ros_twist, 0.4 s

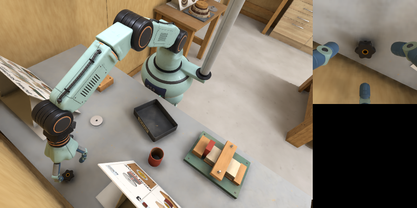R 676 -14 934, 15 4 -99, 4 100 5, 82, tips 0 -49 147, 42 25 147, -43 25 147. Base. Camera 757 289 1609, -59 -22 -77, -51 85 16

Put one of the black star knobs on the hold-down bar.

twist: {linear: {x: 0.009, y: -0.002, z: -0.008}, angular: {x: 0.00, y: 0.00, z: 0.01}}
gripper: {position: 0.082}
thumb: {thumb_x: 0.000, thumb_y: 0.000, thumb_z: 0.000}
index: {index_x: 0.000, index_y: 0.000, index_z: 0.000}
middle: {middle_x: 0.000, middle_y: 0.000, middle_z: 0.000}
cmd_vel: {linear: {x: 0.000, y: 0.000}, angular: {z: 0.000}}
